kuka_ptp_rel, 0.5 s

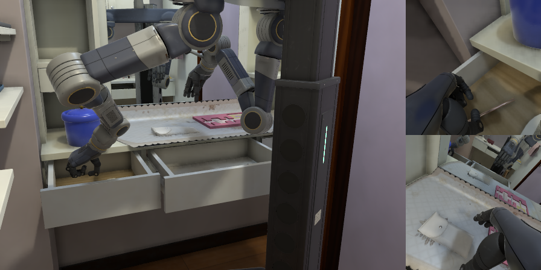R joints -57 15 49 132 -25 -101 27, 410 -179 915, 13 18 -98, 85 -53 1, 96, tips 15 -12 123, 21 106 124, 4 106 125, -13 107 122, -28 104 102. L joints 53 66 -127 89 13 -58 128, 503 260 698, 18 -17 -97, -73 -68 -2, 9, tips 17 -30 107, 18 -65 108, 7 -43 74, -10 -40 66, -21 -39 60. Torso joints 543. Base. Camera -450 893 1143, 58 -77 -27, -80 -60 0

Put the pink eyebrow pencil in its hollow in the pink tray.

R: PTP_REL {A1 -0.12, A2 -0.30, A3 0.08, A4 -0.02, A5 0.18, A6 0.15, A7 0.25}
L: PTP_REL {A1 -3.49, A2 -5.01, A3 -0.33, A4 -7.75, A5 -3.01, A6 2.60, A7 1.91}
SET_torso({t1 0.9})
